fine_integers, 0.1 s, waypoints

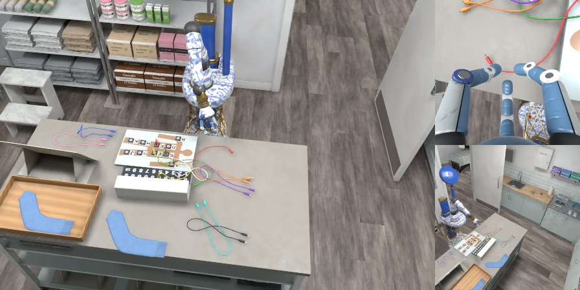R 535 129 128, 50 35 -80, -36 -75 -55, 24, tips 0 -20 146, 17 10 146, -17 10 147. Base. Camera 2036 307 1796, -64 -6 -76, -11 99 1
53535,12886,12797,-24894,6921,-5546,2392,0,-1962,14634,1735,1022,14643,-1750,994,14680,0,0,0

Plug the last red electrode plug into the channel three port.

52180,17502,11612,-23398,8688,-4923,2427,0,-1950,14721,1801,963,14650,-1754,993,14676,9,20,0
